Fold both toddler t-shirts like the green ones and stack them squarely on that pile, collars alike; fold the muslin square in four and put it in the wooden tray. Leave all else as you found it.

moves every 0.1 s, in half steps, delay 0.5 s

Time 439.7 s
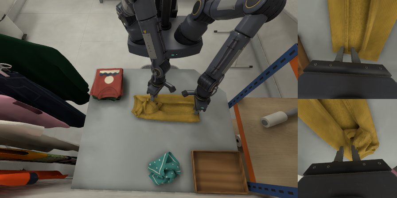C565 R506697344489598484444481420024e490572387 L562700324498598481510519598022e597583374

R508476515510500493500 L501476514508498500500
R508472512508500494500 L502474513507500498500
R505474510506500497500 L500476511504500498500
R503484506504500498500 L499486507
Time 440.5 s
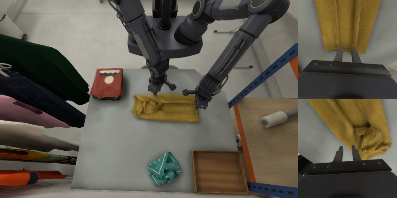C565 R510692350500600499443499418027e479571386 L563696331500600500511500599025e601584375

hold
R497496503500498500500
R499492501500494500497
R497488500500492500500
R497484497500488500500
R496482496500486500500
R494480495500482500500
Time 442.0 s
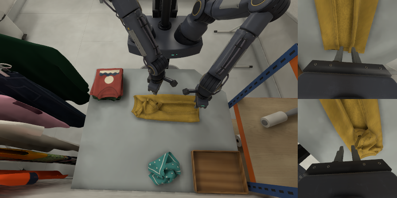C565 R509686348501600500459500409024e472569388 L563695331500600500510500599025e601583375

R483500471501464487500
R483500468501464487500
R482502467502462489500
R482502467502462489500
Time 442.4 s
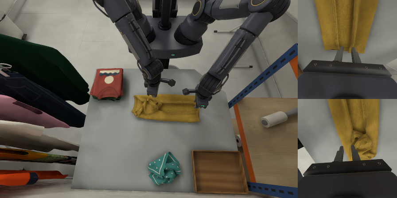C565 R506686344508600502485503401024e462574384 L563695331500600500510500599025e601583375

R482502470501462487500
R482502472502462486500
R485502475501464487500
R488502478501464487500
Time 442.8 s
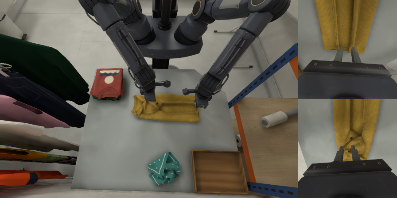C565 R503686337516599507512505401024e454581380 L563695331500600500510500599025e601583375

R491502483501462487500
R491504486502464489500
R493504490500474492500
R496506496500486494500
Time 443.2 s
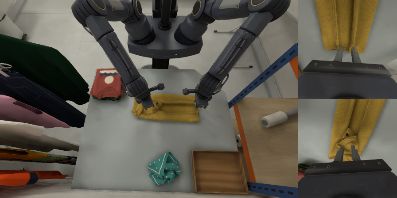C565 R499687330522597514539504408024e448589377 L563695331500600500510500599025e601583375

R496510499
R497514497
R497518497
R497520500
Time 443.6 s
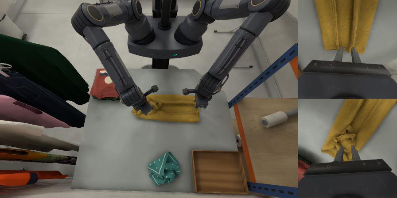C565 R497687327526595520559501419024e446595374 L563695331500600500510500599025e601583375

R497522500
R497522500
R500522500
R500520500
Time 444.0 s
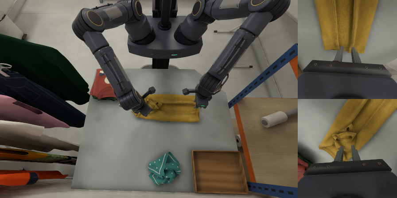C565 R496690326527594522564500423024e445598373 L563695331500600500510500599025e601583375

R500514500
R500510503
R506504508
R512500514
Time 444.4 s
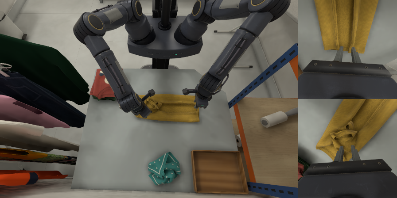C565 R496695325527594522564500423024e445602371 L563695331500600500510500599025e601583375

R518496516500500500497
R519496518
R522498520
R522498520
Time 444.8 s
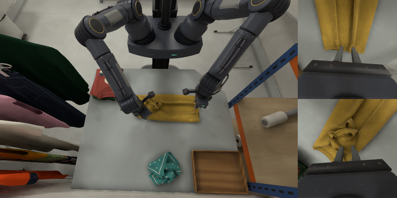C565 R496698325527594522564500423024e445603370 L563695331500600500510500599025e601583375

R522498520
R522498520
R525500523
R525500523
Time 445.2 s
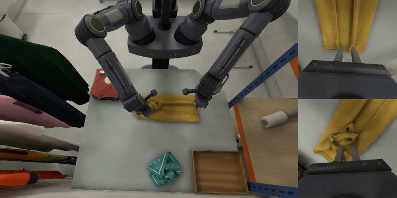C565 R499698328527594522564500423021e446602371 L563695331500600500510500599025e601583375

R525500523
R525500523
R526500524
R526500524
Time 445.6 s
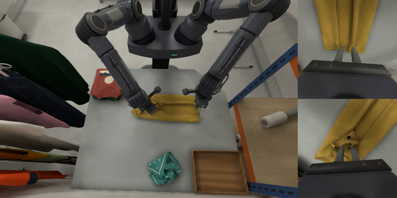C565 R504698332527594522564500423021e448599371 L563695331500600500510500599025e601583375

R525500523
R525500523
R522500520
R521498519
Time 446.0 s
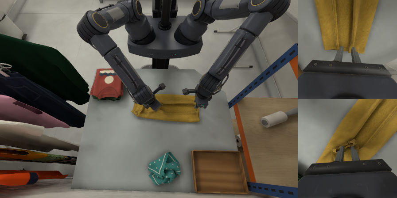C565 R510698337527594522564500423021e450598371 L563695331500600500510500599025e601583375

R518486516
R516472515
R513462515
R510464510
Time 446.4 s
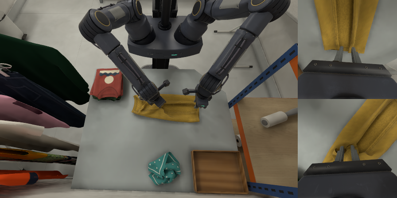C565 R514698341527594522564500423021e452597371 L563695331500600500510500599025e601583375

R506474505
hold
R500498503
hold
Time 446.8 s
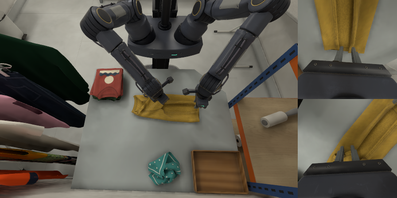C565 R519695344527594522564500423021e454593372 L563695331500600500510500599025e601583375

R500498500
R501496496497498500500 L502496504500496500500
R504494490496494502503 L503494508499490501500
R508492480493492502500 L505492513496484502500
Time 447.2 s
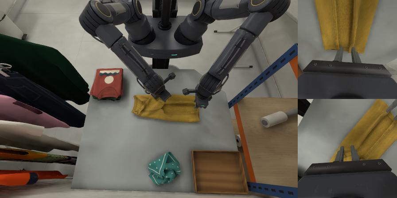C565 R520691345527594522564500423021e454591373 L563695331500600500510500599025e601583375

R510492471490490502504 L506492514494480503503
R513490466487488502500 L506492517493474505500
R517488464486488503500 L506490520493470505500
R520488461485486505500 L506490520493468505500
R521490462485486505503 L508490518492468503500
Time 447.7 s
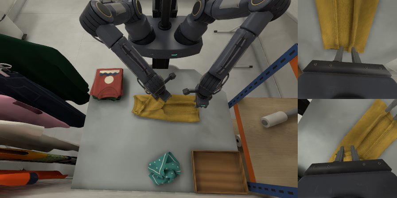C565 R520690343525594521566499425021e456591373 L563694332499600499506501600025e601581377

R521492465486486503500 L508492515490468505500
R524492468486486503500 L506492517492468506500
R526492469486486503500 L505492515493468505500
R527494474486486503503 L506494514493468505503
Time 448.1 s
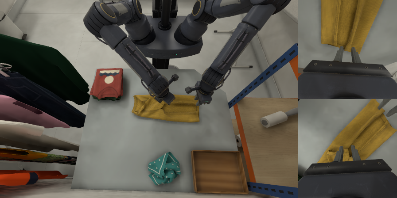C565 R523689337523596516571495430025e459591372 L564693335497600495489505599029e601578380

R527496476486486503500 L503496514492470503500
R529496478486486503500 L503496511492470503500
R530496482486486503500 L502494510493468505500
R532498486487484505500 L503496508492468506500
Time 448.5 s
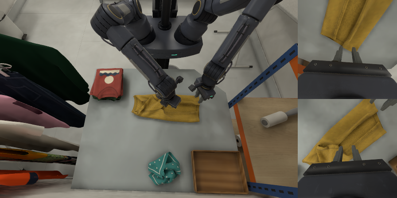C565 R527687329519598508578490439028e465592370 L566691338496599488467510594028e600573385

R539498487492484509500 L502498507492468506500
R545500487495484512500 L502498507495466509500
R550502487496482513500 L502500507498466511500
R556504487496482513500 L502500504498466514500
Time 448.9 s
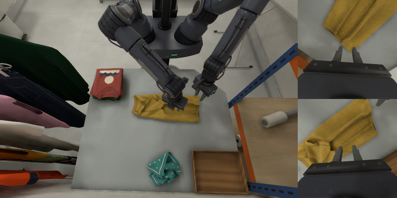C565 R534686323516599500585487448031e471593369 L567690340496598482446513583031e596569388

R560504488496482513500 L499502504496466516500
R559506489496482513500 L500502506498464517500
R555506488496482513500 L500504506499464516500
R551506490496484513500 L500504503498466514500
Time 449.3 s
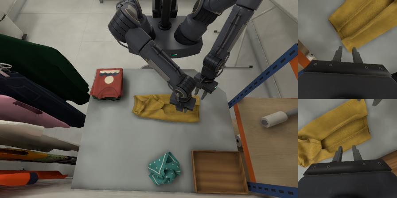C565 R542686320510599496591489459031e481596368 L568690341496597476427514567031e592566390

R545508493496484513500 L499504504498466514500
R535508494496482513500 L499504504498466517500
R524508498498484511500 L499506501498468514500
R514510499496486510500 L499506501498472511500
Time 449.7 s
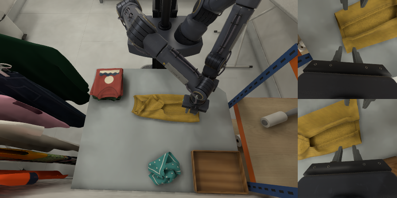C565 R554687317501600495596497472031e496603367 L568691342492596473412505547031e591565391

R506514500 L497506503499482507500
R500516500499496501500 L499508504
R499518501 L499510501
R497516500 L497510500
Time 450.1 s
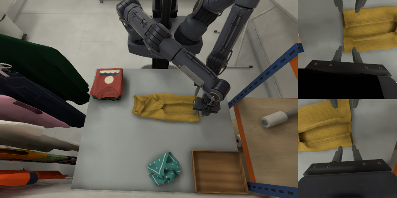C565 R563689315492599493598506484031e511612370 L568692342488595470403495523031e589565390

R496512502 L499506501
R497508503 L497504503
R497504503
hold
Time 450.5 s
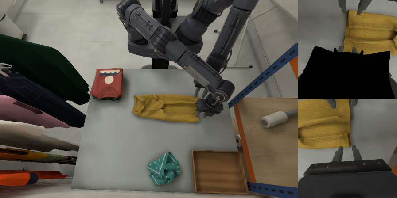C565 R565692314488599491599511490031e516617371 L568693343487594467401490510031e587566389

hold
hold
R497504503 L499502501
R497508503 L499508501
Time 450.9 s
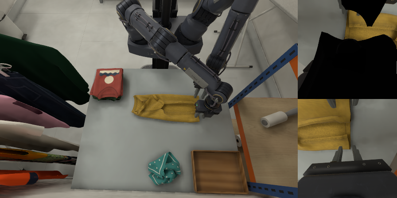C565 R565695314489599491599511490031e516618371 L568695342487594467401490510031e585567387

R496514502 L499514501
R496514502 L497514503
R494516503 L497514503
R494516503500502500500 L499516504
R494514503 L500514503
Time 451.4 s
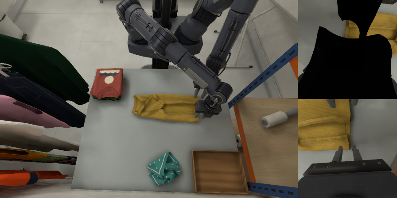C565 R565696314489599491599511490031e515619371 L568696342487594467401490510031e585567386

R497510503 L497510503499502501500
R497506503 L497504503
hold
L499498501
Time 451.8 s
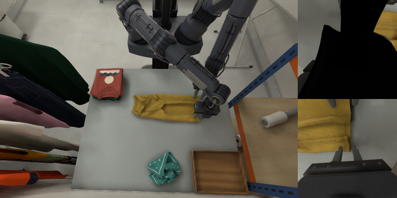C565 R565699314488599491599511490031e515620371 L568699343487594467401490510031e583569384

hold
hold
hold
L499500501
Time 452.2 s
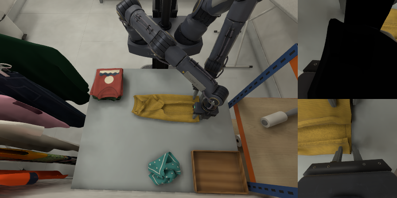C565 R564702314488599491599511489031e515621370 L568701343486593467401489511031e582571382

R497502503 L497502500
R497504503 L497502500
R497506500 L497502500
R497504500 L499502501
R499504501 L499504501
R497504503 L497504500
L497504500
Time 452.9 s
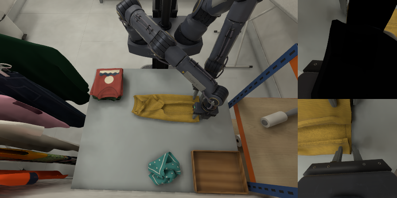C565 R564702314488599491599511489031e515621370 L568702343486593467401489511031e582571381

R496506502500500500495 L496504499500500500495
R494506503 L494502500
R492504503500500500490 L492502500500500500490
R490504502
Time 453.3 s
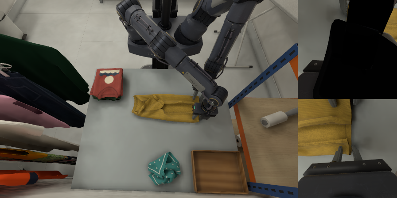C565 R564703314488599491599511489030e515622370 L568702342486593467401489511031e581572381

R489504503499500501490 L489502500499500501484
R492504503 L493500502
R492504503500500500493 L494502503500500500494
R490504502 L492502503
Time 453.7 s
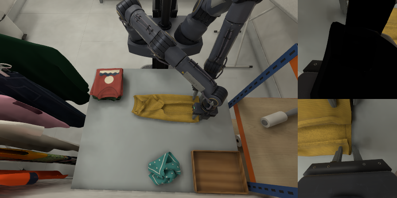C565 R564703314489599491599510489031e515621370 L568702342487594467401490511032e580572381

R492504503500500500497 L493502502501500499496
R492504503500500500500 L492502503
R492504503
R490504502 L493504505
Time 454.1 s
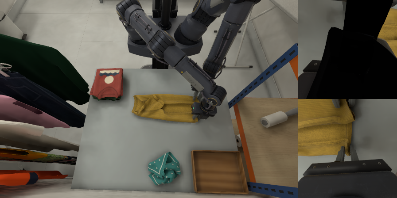C565 R563703314488599490599511489016e514620370 L566702342486593467401489511016e580572381

L493504505500500500500
hold
R494504503
L497502503
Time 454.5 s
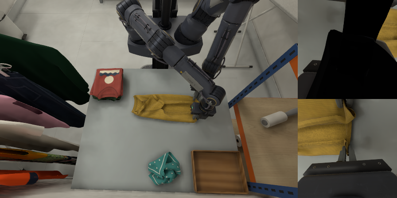C565 R562703315488599490599511490008e513619369 L565702342486593467401489511006e578572381

hold
hold
hold
R492498503 L493498505
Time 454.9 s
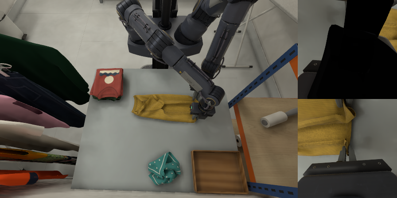C565 R561703314489599490599510489007e512619369 L565702342486593467401489510006e577572381

R486492503500500497500 L487490505500500497500
R477482504 L480480504498500496500
R473470502500500494500 L475470504497500494495
R469462504498500493500 L469464504498500493500
R465456506500500492500 L463458504498500493500
